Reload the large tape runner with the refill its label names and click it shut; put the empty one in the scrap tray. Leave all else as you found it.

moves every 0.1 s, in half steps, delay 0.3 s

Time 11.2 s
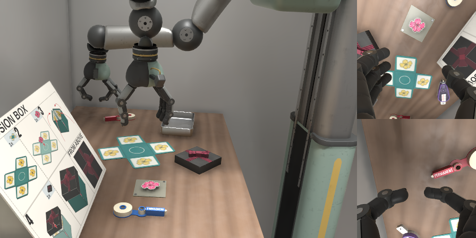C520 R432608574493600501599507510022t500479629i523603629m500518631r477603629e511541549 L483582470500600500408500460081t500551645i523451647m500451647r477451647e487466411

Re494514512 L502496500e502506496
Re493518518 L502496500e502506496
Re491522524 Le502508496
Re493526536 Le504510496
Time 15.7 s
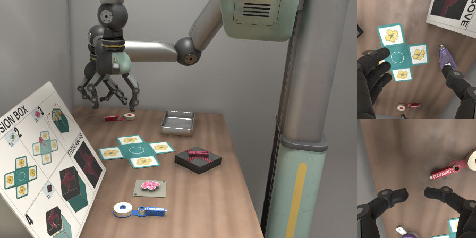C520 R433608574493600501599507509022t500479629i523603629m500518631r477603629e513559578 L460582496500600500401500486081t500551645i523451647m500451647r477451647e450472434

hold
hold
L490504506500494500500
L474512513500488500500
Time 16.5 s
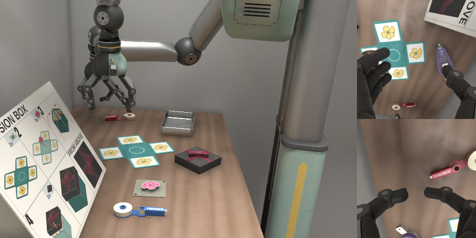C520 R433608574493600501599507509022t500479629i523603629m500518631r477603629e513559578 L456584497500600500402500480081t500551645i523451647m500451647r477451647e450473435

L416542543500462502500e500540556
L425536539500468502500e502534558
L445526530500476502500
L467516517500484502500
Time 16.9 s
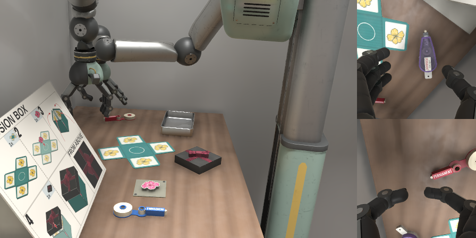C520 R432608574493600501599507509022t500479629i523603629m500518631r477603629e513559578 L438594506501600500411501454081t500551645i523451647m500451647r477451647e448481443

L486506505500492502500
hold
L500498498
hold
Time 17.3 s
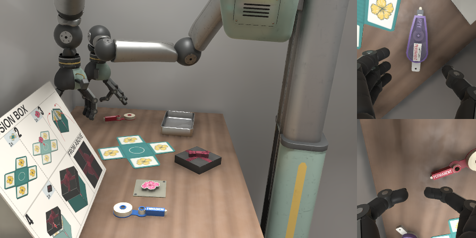C520 R432608574493600501599507509022t500479629i523603629m500518631r477603629e513559578 L427599512500600500420500440081t500551645i523451647m500451647r477451647e449487452

hold
L504514498
L504530498
L504550500
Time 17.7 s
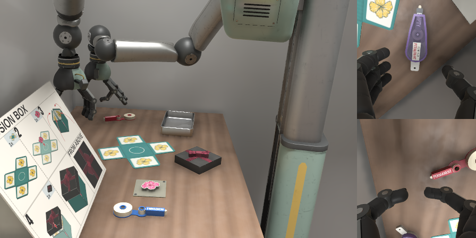C520 R432608574493600501599507509022t500479629i523603629m500518631r477603629e513559578 L426599512500600500420500440081t500551645i523451647m500451647r477451647e449488453

L504562500
L504556500
L502540500
L502518500
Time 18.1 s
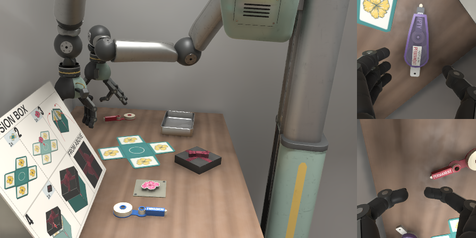C520 R432608574493600501599507509022t500479629i523603629m500518631r477603629e513559578 L427607512500600500420500440081t500551645i523451647m500451647r477451647e450492454

L504504498
hold
hold
L500506500t500498500i500502500m500502500r500502500
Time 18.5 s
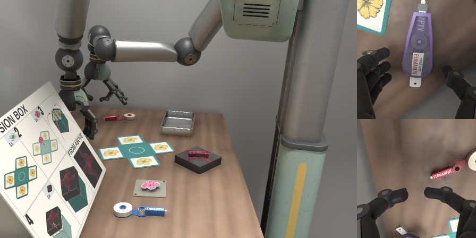C520 R432608574493600501599507509022t500479629i523603629m500518631r477603629e513559578 L427615512500600500420500440081t500551645i523451647m500451647r477451647e451499457

L500514500t500494500i500505500m500505500r500505500
L502518498
L502520498t500496500i500505500m500505500r500505500
L502518498i500505500m500505500r500505500
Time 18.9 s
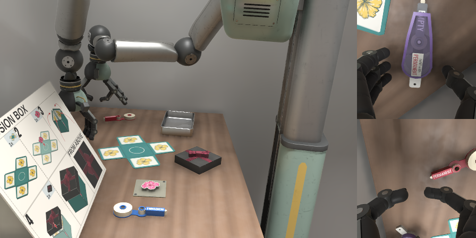C520 R432608574493600501599507509022t500479629i523603629m500518631r477603629e513559578 L427616512500600500420500440080t500550645i523452647m500452647r477452647e451499457

L502510498t500499500i500505500m500505500r500505500
L502504498t500498500i500505500m500505500r500505500
Lt500496500i500505500m500505500r500505500
Lt500496500i500505500m500505500r500505500
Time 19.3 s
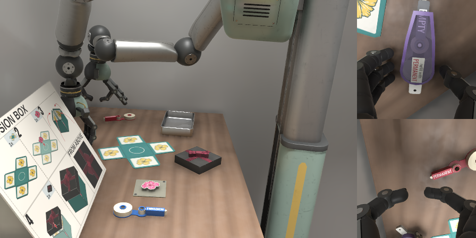C520 R432608574493600501599507509022t500479629i523603629m500518631r477603629e513559578 L427620512500600500420500440070t500546645i523458647m500458647r477458647e452502458

Lt500495500i500505500m500505500r500505500
Lt500495500i500505500m500505500r500505500
Lt500495500i500505500m500505500r500505500
Lt500495500i500505500m500505500r500505500
Lt500495500i500505500m500505500r500505500
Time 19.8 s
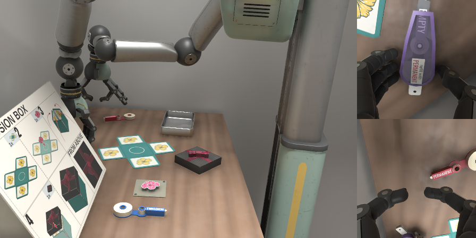C520 R432608574493600501599507509022t500479629i523603629m500518631r477603629e513559578 L427620512500600500420500440060t500542645i523464647m500464647r477464647e452503458

Lt500499500i500505500m500501500r500505500
Li500505500r500505500
Li500505500r500505500
Li500500499r500505500
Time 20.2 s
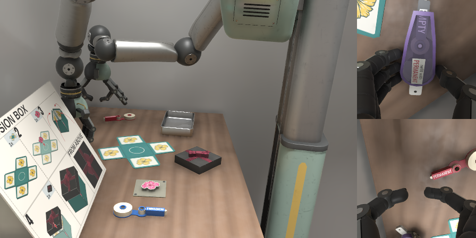C520 R432608574493600501599507509022t500479629i523603629m500518631r477603629e513559578 L427620512500600500420500440051t500538645i523470647m500468647r477470647e452503458

Lt500495499i500502499m500503499r500502499
Lt500484497i500507498m500508498r500506498
Lt500475493i500513497m500512497r500510496
Lt500473492i500514496m500514497r500513496
R504498496498498498500 L502494500t500473492i500515496m500515497r500514496
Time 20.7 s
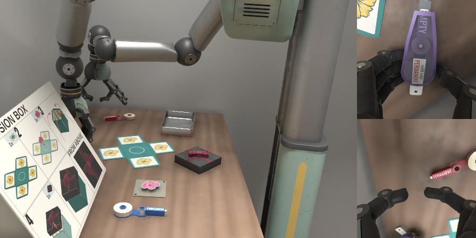C520 R432608574493600501599507509022t500479629i523603629m500518631r477603629e513559578 L427620512500600500420500440051t500538645i523473646m500469646r477474647e452503458

R504500492494498496500e497502480 L504486502t500474493
R505502486488496494500e497504470 L507474514502502500500
R507504482484494491500e497504466 L511462528502504500500
R507506480482492489500e493502466 L518456551500512500500
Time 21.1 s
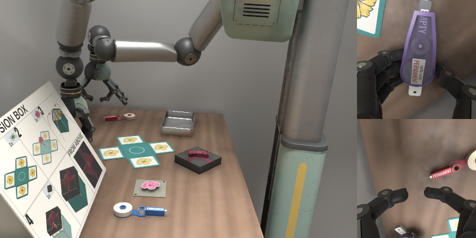C520 R433609574494600500599506510022t500479629i523603629m500518631r477603629e513559578 L427620512500600500420500440048t500535644i523473646m500470646r477475646e452503458

R509508478480490489500e489500464 L525458573498520500500
R509510476479490487500e485498465 L531476589498528500500
R509510478479492487500e481494469 L532500593500536500500
R509508478479492487500e481492467 L527522579500536500500
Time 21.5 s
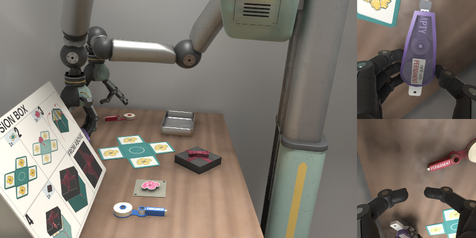C520 R434610570502599487599500515022t500479629i523603629m500518631r477603629e513561572 L429612521500600500416500445048t500535644i523474646m500470646r477475646e452499461

R507506476479492487500e482492461 L520532563502532502500e545548568
R507508474479490485500e482494459 L516532539502524502500e536552545
R507508474479490485500e480492461 L509528516500512500500e527540527
R507506476481492487500e481488463 L502518504500504500500e517526515
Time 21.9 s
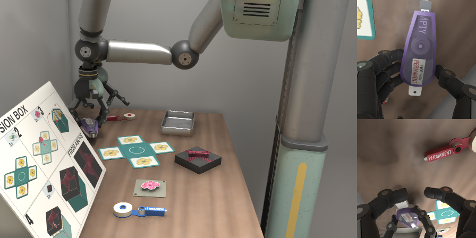C520 R436612565514595473597492522022t500479629i523603629m500518631r477603629e511560566 L435614539500600499405500468048t500535644i523474646m500470646r477475646e458500480

R507506480484494489500e481486467 L502512500e510520508
R505506484488494492500e481486475 L504506498500500502500e508516502
R504502488494496496500e483488483 L504504498
R502498494498498498500
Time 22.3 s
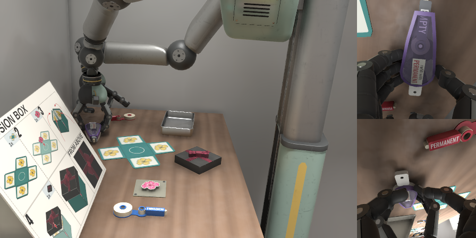C520 R437614560526588460594485530022t500479629i523603629m500518631r477603629e508559557 L436620543500600500403500476048t500535644i523474646m500470646r477475646e464508486

hold
hold
hold
hold
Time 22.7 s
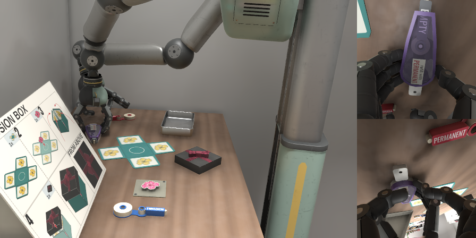C520 R438615558530585457593483533022t500479629i523603629m500518631r477603629e505557553 L436621543500600499403500476048t500535644i523474646m500470646r477475646e465510487

R506506490
R507512482500502500500
R507520480500504500500
R505522482500504502500
R503524486
R502520494
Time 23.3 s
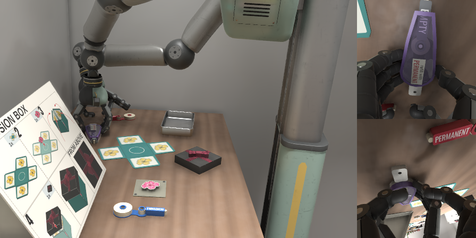C520 R439617556530585457593483532022t500479629i523603629m500518631r477603629e506557552 L436621543500600499403500476048t500535644i523474646m500470646r477475646e465510487

R502516498
R502512500
R502514500
R502522498
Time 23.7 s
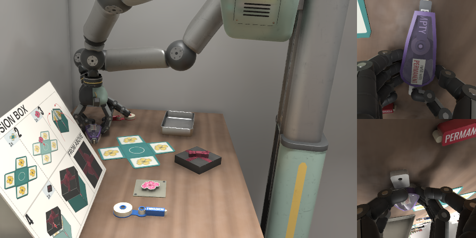C520 R439621554529585456594484530022t500479629i523603629m500518631r477603629e507558551 L436621543500600499403500476048t500535644i523474646m500470646r477475646e465510487

R504530500t500499502
R506534502t500497504 L500498498
R508532502t500495506
Rt500492509
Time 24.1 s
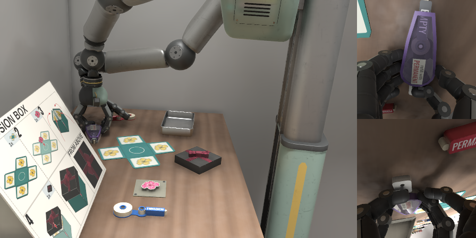C520 R438624554528585456594485531019t500482625i523603629m500518631r477603629e506557551 L436621543500600499403500476048t500535644i523474646m500470646r477475646e465510487

Rt500490510
Rt500489511
Rt500487512
R512532504t500486513 L500498498
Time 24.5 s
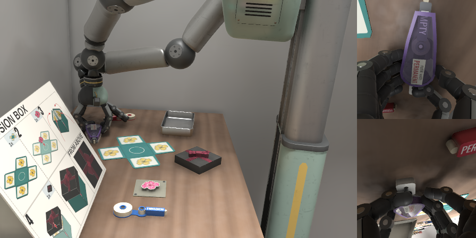C520 R437625553527586457594487531015t500486621i523603629m500518631r477603629e506557552 L436620543499600500403499476048t500536644i523474646m500470646r477475646e465510487

R512534504t500484514 L500496498
R512536504t500482515 L500494498
Rt500481516 L500490498
Rt500480516 L498486500
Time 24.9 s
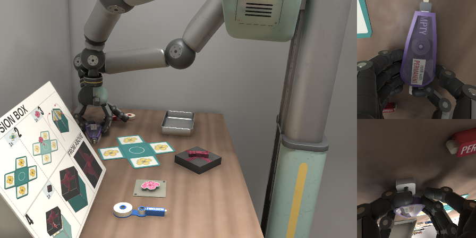C520 R437625553526586457594487531015t500486621i523603629m500518631r477603629e506557552 L436620543499600500403499476048t500536644i523474646m500470646r477475646e465510487

L498486502
Rt500479516 L496486504
R514534501t500478516 L496482502
R520522503t500477516 L498480502
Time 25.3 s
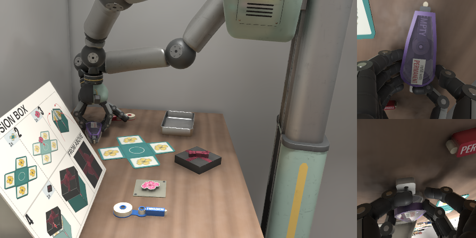C520 R437625554526586457594487531015t500486622i523603629m500518631r477603629e506557552 L437618543499600500403499476048t500536644i523474646m500470646r477475646e464509486

R526506505t500477516 L498478502
R532496507t500478514 L502478502
R534488509t500481510 L502480500
R528480505t500486507 L502484498
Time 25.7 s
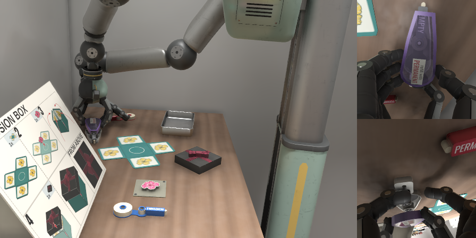C520 R438624554526586457594487531019t500482627i523603629m500518631r477603629e507558551 L436614543499600500403499476048t500536644i523474646m500470646r477475646e463506485

R518476501t500493503 L504488496
R508480500500500496500t500502499
Rt500513493
Rt500514493
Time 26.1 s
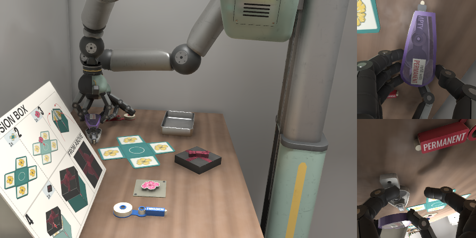C520 R443620557528585456594485530037t500464638i523603629m500518631r477603629e511561550 L436611544500600499403499476048t500536644i523474646m500470646r477475646e461503483

Rt500512493
hold
Rt500504497
R502498496
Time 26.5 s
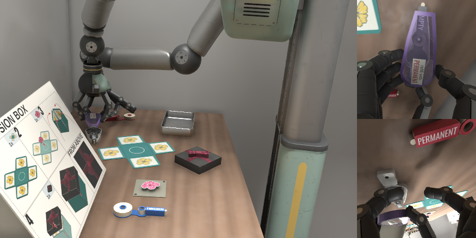C520 R444618557529585456594484530028t500472633i523603629m500518631r477603629e511561551 L436610543500600499403499476048t500536644i523474646m500470646r477475646e461503483

hold
hold
R502500498
hold
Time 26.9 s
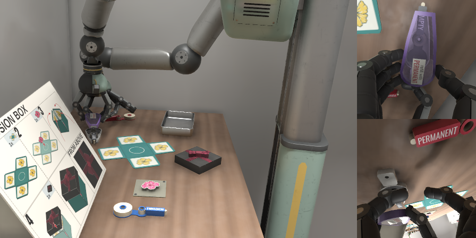C520 R444618557529585456594484530021t500479629i523603629m500518631r477603629e511561551 L436610543500600499403499476048t500536644i523474646m500470646r477475646e461503483

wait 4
R500496494502500502500t500497500m500503500 L509498486
R496494488504500502500t500494500m500507500 L521496471
R491490480508502504500m500506500 L534492449
R487486474512502508500 L547488430
R485484469514502509500e510506498 L561486418502500498500
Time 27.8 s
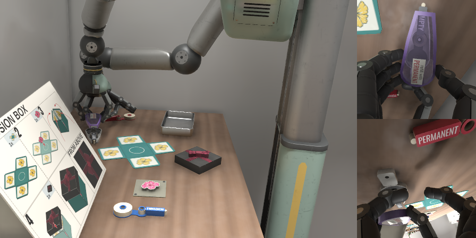C520 R444619557529585456594484530021t500479629i523603629m500519631r477603629e512561550 L436610543500600499403499476048t500536644i523474646m500470646r477475646e460503482

R485484465516502511500e510506502 L569484413
R485488465518502511500e510506504 L573482409
R489490462518502511500e510504502 L573482409
R492492460518502511500e512506502 L569486407
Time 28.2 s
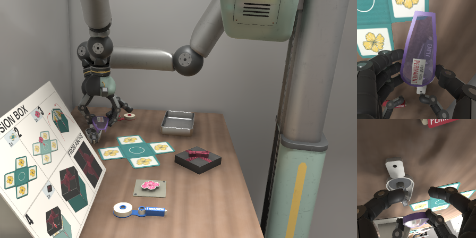C520 R440616552524590463595486528033t500474629i523603629m500525631r477603629e514562549 L446608530499600500403499476048t500536644i523474646m500470646r477475646e453500465

R496494458518502511500e516508499 L565490407
R500500458518502511500 L558496404
R504502460518502511500 L548502402
R508506460518502511500 L538506404
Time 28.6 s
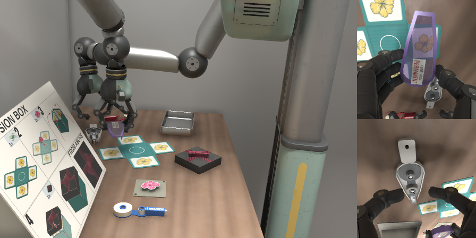C520 R438614545517595474596490525033t500473629i523603629m500525631r477603629e517563549 L459605513499600501403499476048t500536644i523474646m500470646r477475646e449498447

R510506460516502511500 L531508419500500498500
R513508463514502509500 L522508437e510498446
R513508469512500508500 L513506461
R509506480508500506500 L505502484
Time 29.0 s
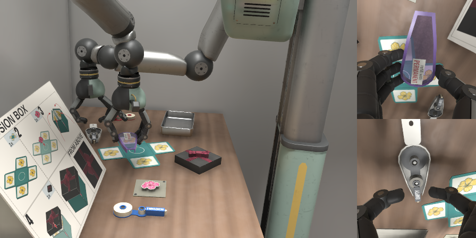C520 R437615536508599488597495523034t500473629i523603629m500525631r477603629e522566551 L470605492499600501403499476048t500536644i523474646m500470646r477475646e450499429

R508502488504500504500e494496508
R504500496502500502500
hold
hold
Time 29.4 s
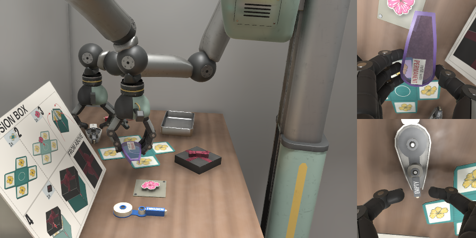C520 R440617529501600499598499522034t500473629i523603629m500525631r477603629e524567554 L474607480500600501403500476048t500536644i523474646m500470646r477475646e452499420

R504498500
hold
hold
R502498502
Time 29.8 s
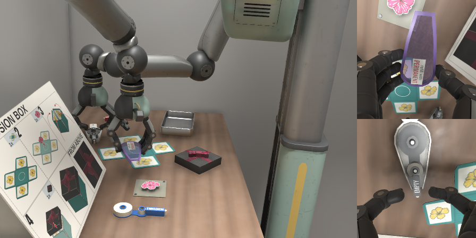C520 R440617528500600500598500521034t500473629i523603629m500525631r477603629e523567554 L474607480500600500403500476048t500536644i523474646m500470646r477475646e452498420

R502498504 L502498504
hold
hold
hold
R502508500t500505500m500496500
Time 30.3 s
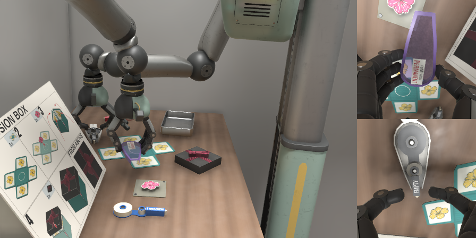C520 R440617528500600500598500521034t500473629i523603629m500525631r477603629e523567555 L474607481500600501403500476048t500536644i523474646m500470646r477475646e452498420

R504518502t500506500m500495500 Li500514497m500515496
R504524502m500495500
R502526502m500495500
R502520500t500502500m500495500
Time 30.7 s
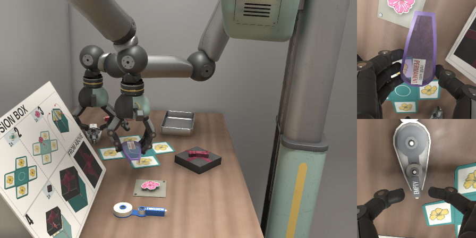C520 R440618528500600500598500521032t500474629i523603629m500524631r477603629e524567554 L474607481500600500403500476048t500536644i523474646m500470646r477475646e452499420

R502514500t500502500m500495500
Rt500503500m500495500
Rt500504500m500495500
Rt500504500m500495500
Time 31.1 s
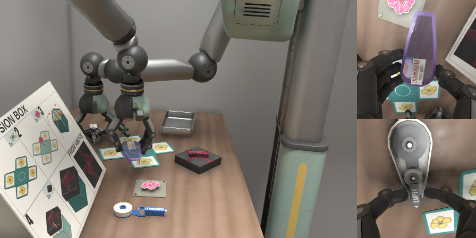C520 R440623528500600500598500521020t500479629i523603629m500517631r477603629e525567552 L474607481500600500403500476048t500536644i523474647m500470646r477475646e452499420

Rt500504500m500495500
Rt500504500m500495500
Rt500500499m500499499
Rt500502498i500498502m500496497r500498502
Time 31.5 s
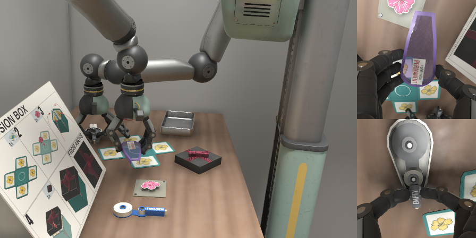C520 R440624528500600500598500521012t500482629i523603629m500512631r477603629e525567552 L474607481500600500403500476048t500536644i523474647m500470646r477475646e452499420

Rt500504496i500494505m500492494r500494505
Rt500506496m500490494
R502494500t500503498i500494505m500494497r500494505
R502490500t500505498i500494505m500492496r500494505
R502480502i500494505m500491496r500494505
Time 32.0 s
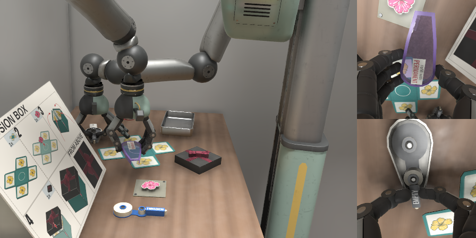C520 R440624528500600500598500521009t500484629i523602630m500510630r477602630e525567552 L474607481500600500403500476048t500536644i523474647m500470646r477475646e452499420

R502472502t500506497i500493505m500490495r500493505
R504468502500492500500
R508470504500480500500
R514476507500462500500t500507497i500497502r500497502
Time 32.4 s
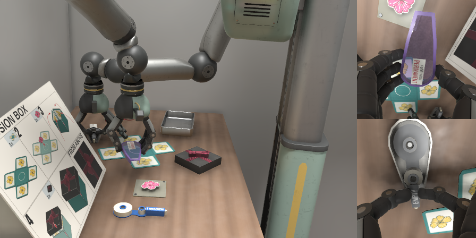C520 R440622528500600500598500522007t500484629i523594636m500509630r477594636e525567553 L474607480500600500403500476048t500536644i523474647m500470646r477475646e452499420

R518482509500446500500
R520486511500434500500
R525488515500428500500
R529486517500426500500
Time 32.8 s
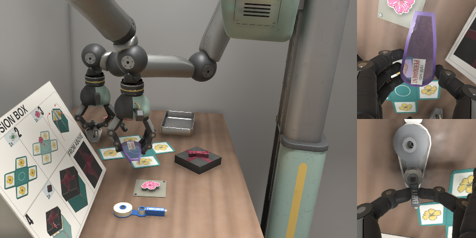C520 R442616529500600500593500537007t500484629i523589640m500509630r477589640e525567556 L474607481500600500403500476048t500536644i523474647m500470646r477475646e452499420

R533486519500428498500
R539482523500426498500
R545480526500424500500
R553480530500426500500
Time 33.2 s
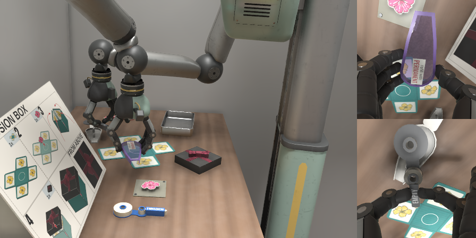C520 R446613532500600500562500578007t500484629i523587641m500509630r477587641e531569558 L474607481500600500403500476048t500536644i523474647m500470646r477475646e452499420

R559480534500426500500
R563482538500426500500
R570484539500424498500
R574488541500426498500
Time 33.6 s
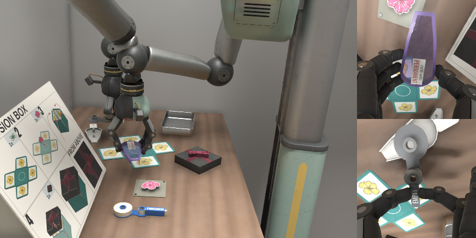C520 R456609538500600500511500599007t500484629i523587641m500509630r477587641e541572559 L474607481500600500403500476048t500536644i523474647m500470646r477475646e452499420

R578492545500426500500
R584498549500424500500
R588504551500426500500
R592512555502426500500
